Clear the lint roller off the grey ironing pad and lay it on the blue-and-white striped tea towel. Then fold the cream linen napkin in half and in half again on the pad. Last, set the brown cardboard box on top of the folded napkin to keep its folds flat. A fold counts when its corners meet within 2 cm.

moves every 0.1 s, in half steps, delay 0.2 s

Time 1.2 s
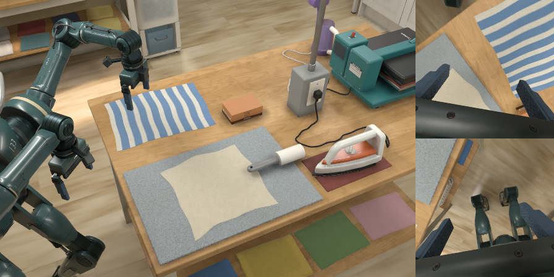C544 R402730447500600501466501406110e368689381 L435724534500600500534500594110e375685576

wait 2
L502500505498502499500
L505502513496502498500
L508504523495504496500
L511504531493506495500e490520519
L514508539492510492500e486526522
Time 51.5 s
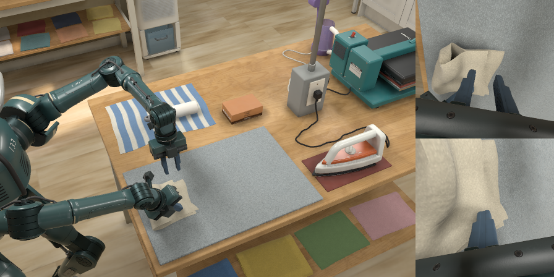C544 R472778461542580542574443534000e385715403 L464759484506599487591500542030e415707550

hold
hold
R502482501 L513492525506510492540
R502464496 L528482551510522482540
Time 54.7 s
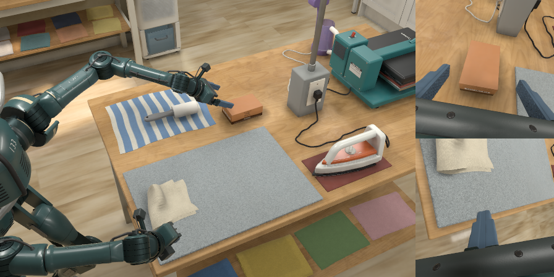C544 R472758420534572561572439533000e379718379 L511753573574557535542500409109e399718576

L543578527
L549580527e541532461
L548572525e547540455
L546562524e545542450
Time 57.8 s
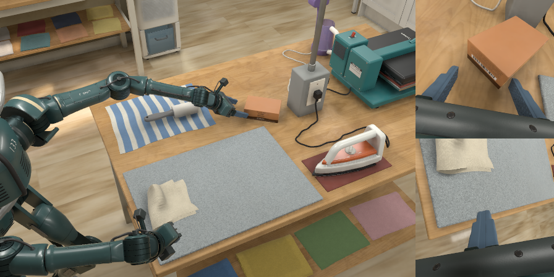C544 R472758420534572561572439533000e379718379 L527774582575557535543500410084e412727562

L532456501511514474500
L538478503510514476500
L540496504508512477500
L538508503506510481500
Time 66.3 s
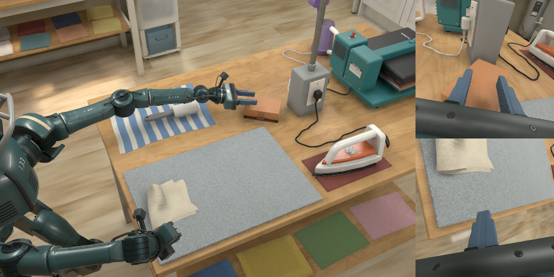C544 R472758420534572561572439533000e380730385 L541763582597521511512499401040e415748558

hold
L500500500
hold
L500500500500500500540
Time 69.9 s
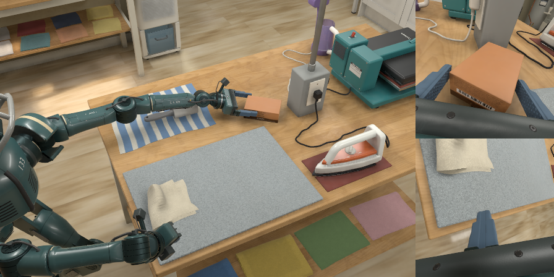C544 R472758420534572561572439533000e380730385 L541772585596525513514500401103e416753555

hold
L500500500500500500497
L500500500500500500497
L500500500500500500497
L500500500500500500497
hold
L500500500500498500497
hold
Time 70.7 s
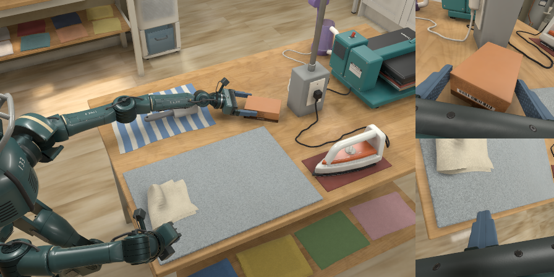C544 R472758420534572561572439533000e380730385 L541772585596525513513500401102e416753555

L502500501500500500497
Le505492493
L500498500500500500497e503492499
Re498498499 Le501482498
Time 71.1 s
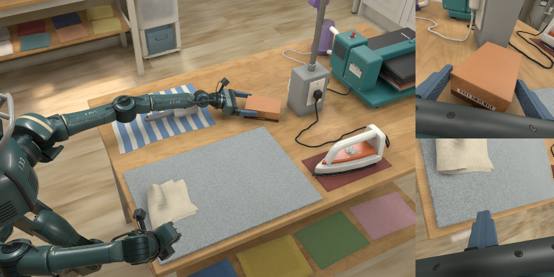C544 R472758420534572561572439533000e380730385 L541772585596525513514500401101e416753555

L500498500500500500497
L500498500501500498497
Re500502500 L500498500501500498497e502492496
L500498500500500500497e502492494
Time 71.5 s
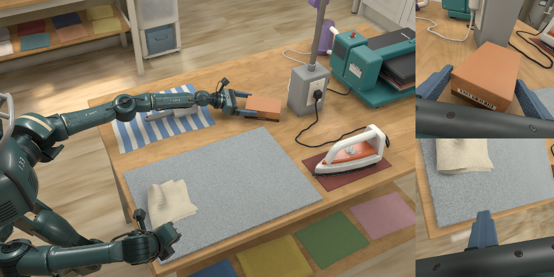C544 R472758419534572561572439533000e380729385 L541772585596525513514500401100e417751555

Re500500500 Le506492492
L500498500500500500497
L500498500501500498497
Re498500499 L500498500e503494493
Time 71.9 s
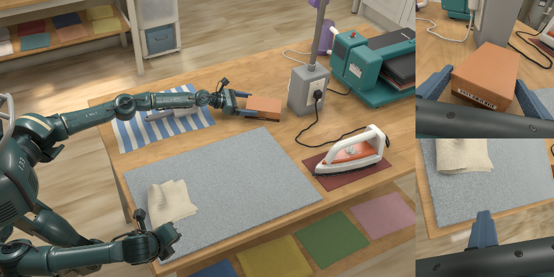C544 R472758420534572561572439533000e380729385 L541772585596525513513500401099e417750554

L501498498500498500497
L495492496500494500500
L485496494497490501500
L474498494497484501497
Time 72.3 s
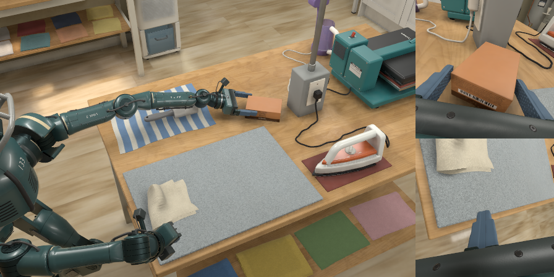C544 R472758420534572561572439533000e379729385 L541773585596525514514500401099e417748554

R500500500 L468500489498478504497
L463502484499476508497e473468534
L460502481499474508500e474482530
L457500479498474506497e478490527
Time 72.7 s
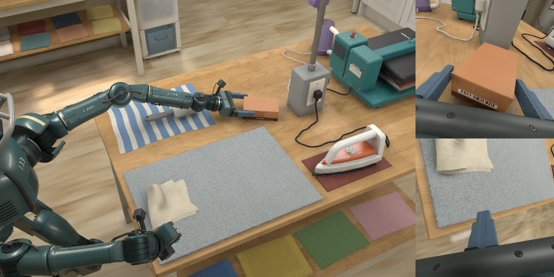C544 R472758420534572561572439533000e380729385 L535772582592528526527500404098e411737562

L457500479498476506500e482496523
L459498483498478506497e485504520
L465498485498480504500e490506513
L471498488498484504497e494506508
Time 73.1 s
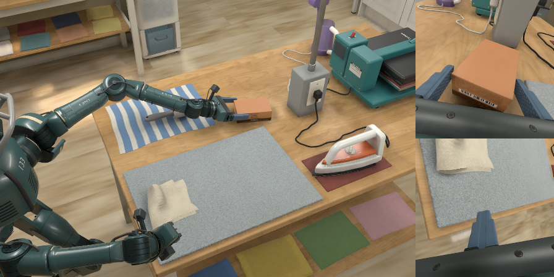C544 R472758420533572561572439533000e380730385 L527773578586532540542500409098e408736566

L476498490498488504500e495504507
L485500494499492502497e499502502
L494500498e500500500
Le500502500
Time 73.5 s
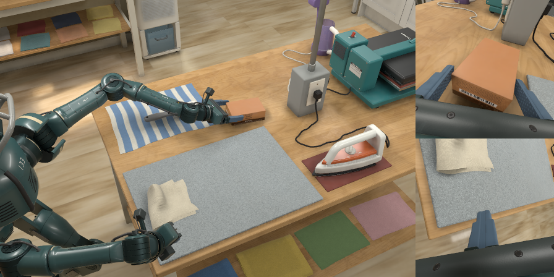C544 R472758420533572561572439533000e380730385 L520772575579536550553500415097e406737568

L500500500500500500497
L500500500500500500513
L502500501499504502500
L502502501498508504500
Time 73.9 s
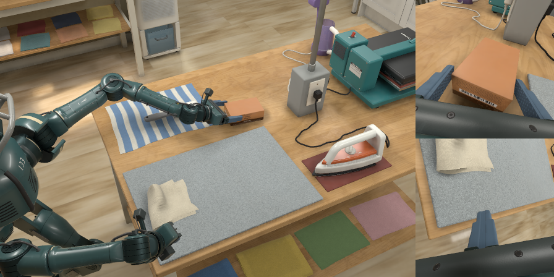C544 R472758420534572561572439533000e380730385 L519772575578536551555500416097e406737568

L502504501498514506500e486514518
L501504498496518505500
L499506502495520507500e481520525
L502504501497522507500
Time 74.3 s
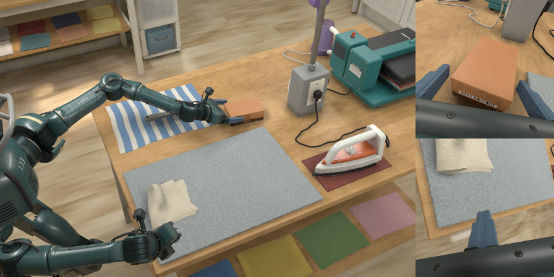C544 R472758420534572561572439533000e380730385 L520772575580538546550501413110e405738570

L501506503496522509500
L502504501497518507500
L499502502498512504500
L500500500
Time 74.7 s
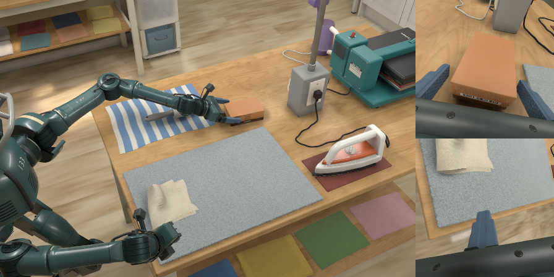C544 R472758420534572561572439533000e380729385 L520773575584544532535500407110e401741574

hold
hold
L516508504498498506500
L530518511497498512500
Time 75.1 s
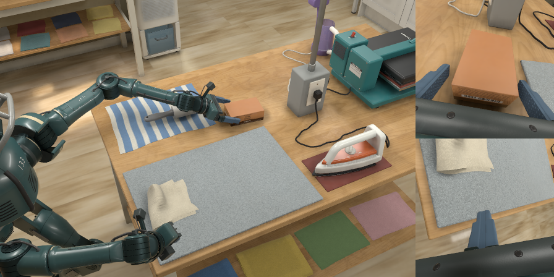C544 R472758420534572561572439533000e380729385 L520774575585545527530500405110e400741575

L538520512496500514500
L534518512496500514500
L531514509497500512500
L524512506497498507500
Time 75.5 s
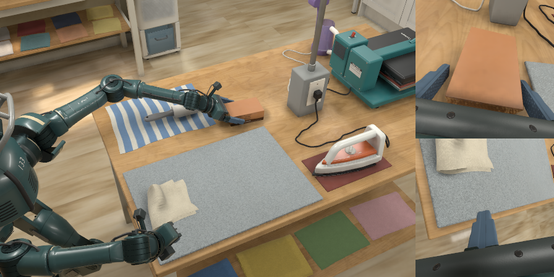C544 R472758420534572561572439533000e380729385 L525777577581552527531500405110e406740569

L514508504498498504500
L504502502
hold
hold
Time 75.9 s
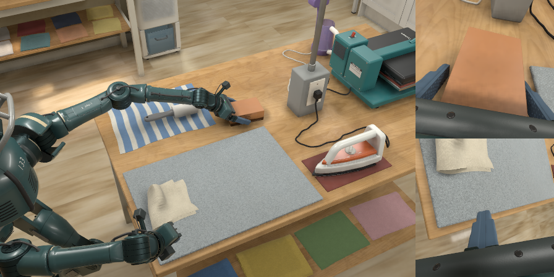C544 R472758420534572561572439533000e380729385 L530780578578557526531500405110e413742561

L500500500500500500496
hold
L500500500500500500496
hold
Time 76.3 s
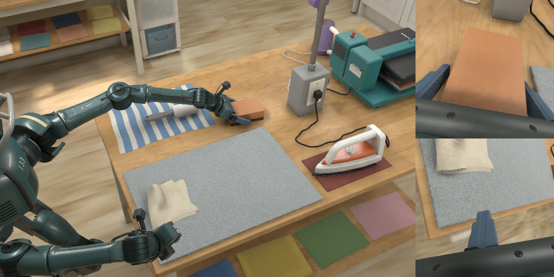C544 R472758420534572561572439533000e380729385 L530779578578557526531500405106e413742561

L500500500500500500496
hold
L500500500500500500496
hold
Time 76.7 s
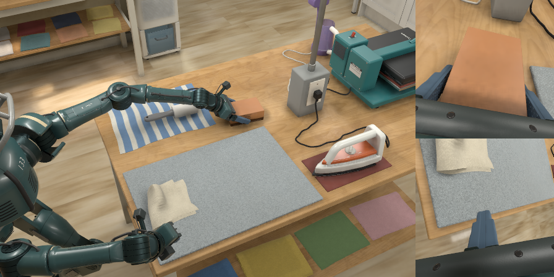C544 R472758420534572561572439533000e380729385 L530779578578557526531500405098e413742561

L500500500500500500496
hold
L499500502500500500496
hold
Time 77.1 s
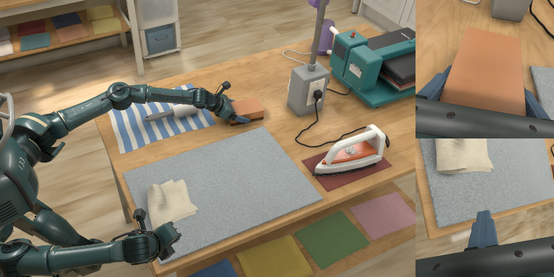C544 R472758420534572561572439533000e380729385 L530779578578557526531500405091e413742561

L499500502500500500496
hold
L500500500
hold
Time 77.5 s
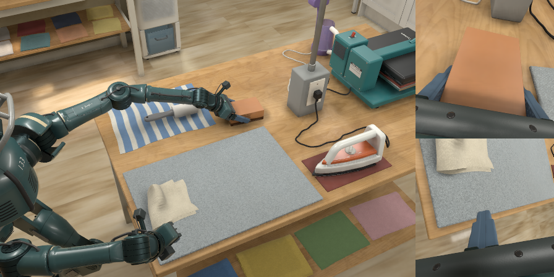C544 R472758420534572561572439533000e380729385 L530779578578557525531499405089e413742561

hold
L489470495
L477438488
L464416472
L454418455e463460536
L448440432500498500500
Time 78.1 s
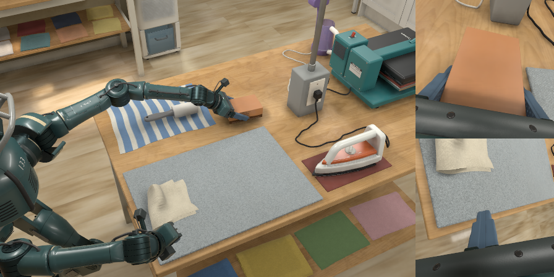C544 R472758420533572561572439533000e380729385 L528773577578557526531500405089e410739564

L444464416
L445482405499498502500
L446490401497496501500
L445492399e497482497
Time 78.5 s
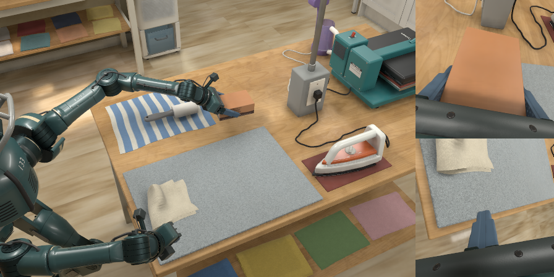C544 R472758420533572561572439533000e380730385 L517760564578557527532500405089e403733571

L445494399500498500500
L444494400500498500500
L443496398500496500500
L443494398
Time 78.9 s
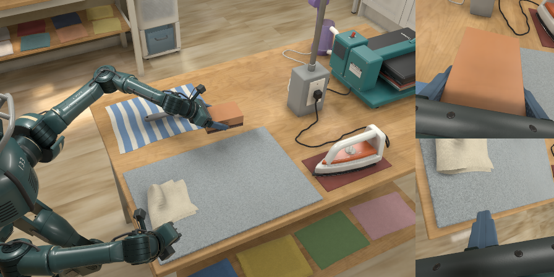C544 R472758420533572561572439533000e380730385 L505758544577557528534500406089e401730571

L445494399499498502500e522474464
L444494400499498502500e523466456
L444494400499496502500e524464447
L444494400
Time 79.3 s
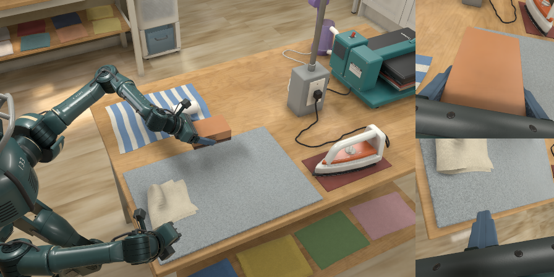C544 R472758420534572561572439533000e380729385 L492757521576557530537500407089e406724563

L444494400500498500500
L444494400500498500500
L444494400500496500500e523468421
L444492400e518468416
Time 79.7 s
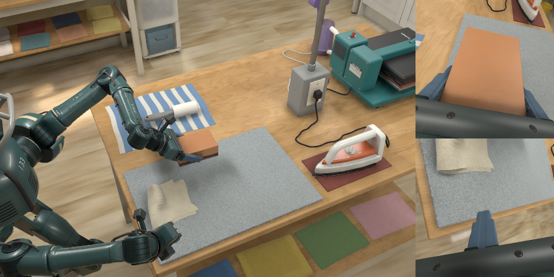C544 R472758420534572561572439533000e380730385 L481756502575557532539500408089e410719554

L444494402500496500500e517476414
L447508406e516486411
L450528414500498500500e514496415
L464552437
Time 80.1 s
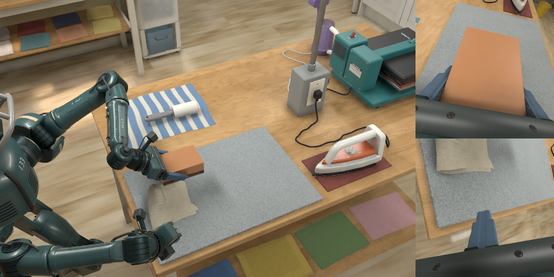C544 R472758420534572561572439533000e380729385 L469754481575557534541500409089e415713536

L477570462
L490574483
L495564491
L496546494
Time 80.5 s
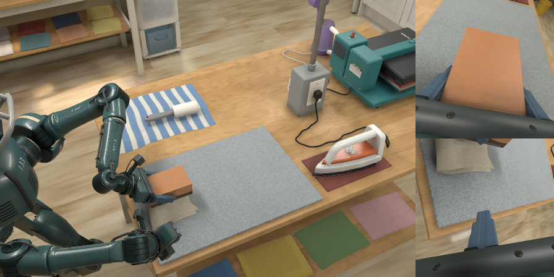C544 R472758420534572561572439533000e380729385 L461764468574557535542501409089e418715521

L497532497
L498518499
hold
hold
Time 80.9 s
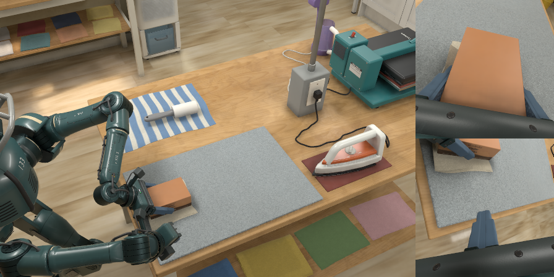C544 R472758420534572561572439533000e380729385 L461775466574558534542500409089e421721518

L500500500
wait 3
L500500500500500500517
hold
L501502503498500499500
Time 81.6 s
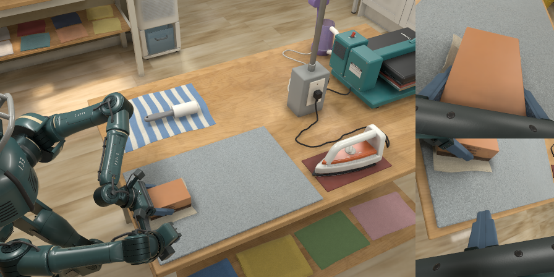C544 R472758420534572561572439533000e380730385 L460776466574557535542501409090e421721518

hold
hold
hold
L500498500
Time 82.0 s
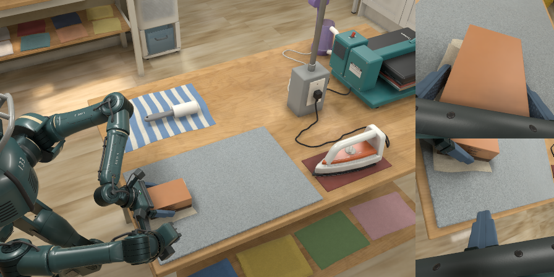C544 R472758420534572561572439533000e380730385 L461776466574558534542500409106e421721519

L496478498
L493448497
L483422504e479454513
L473410517e466434523
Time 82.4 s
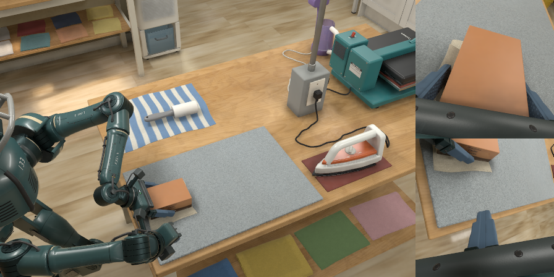C544 R472758420534572561572439533000e380729385 L460773466574557534542500409106e420719519

L463414536e458430539
L456428553500498500500e453436554
L456442557e456450557
L460450553e454454552
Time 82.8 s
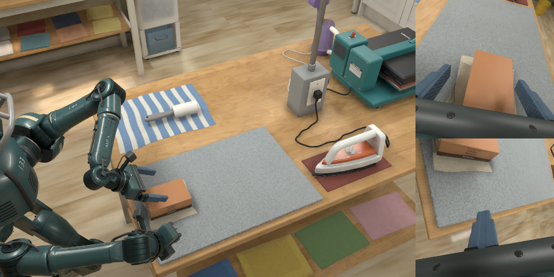C544 R472758419534572561572439533000e380730385 L454755471575557534541500409106e412705527

L469460543e458464543
L474468535e470478535
L484480522
hold
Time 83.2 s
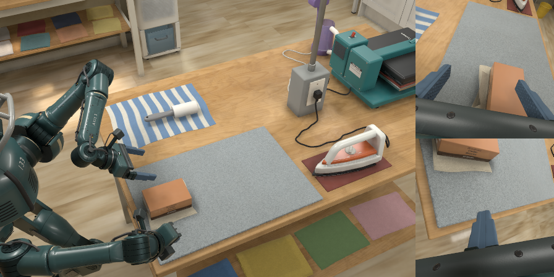C544 R472758420534572561572439533000e380730385 L446746481575557534542500409106e405699535

hold
hold
L498500499
R500500500500500500540
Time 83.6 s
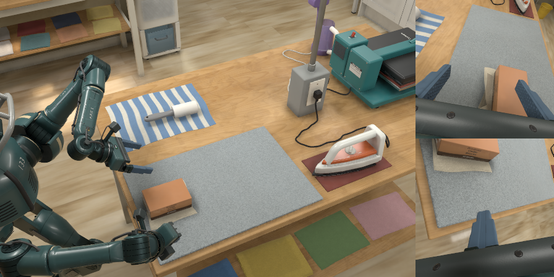C544 R472758420534572561572439533000e380729385 L444743483574557535542500409106e403697538

R500500500500500500540 L500500500
R500500500500500500540
R500500500500500500540
R500500500500500500540
